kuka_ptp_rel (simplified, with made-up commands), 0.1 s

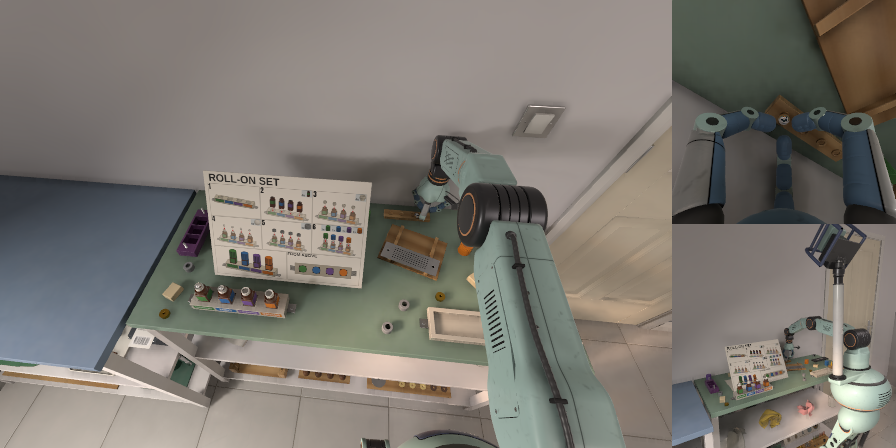R joints 0 73 39 0 61 -100, 698 0 832, 3 1 -100, -16 99 0, 21, tips 0 -19 132, 16 9 132, -16 9 133. Torso joints 316. Base. Camera 44 218 1562, 62 7 -78, 11 -99 0

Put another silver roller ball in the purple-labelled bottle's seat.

PTP_REL {A1 0.06, A2 0.59, A3 -0.24, A4 0.01, A5 -0.34, A6 -0.07}
GRIP(20.5)
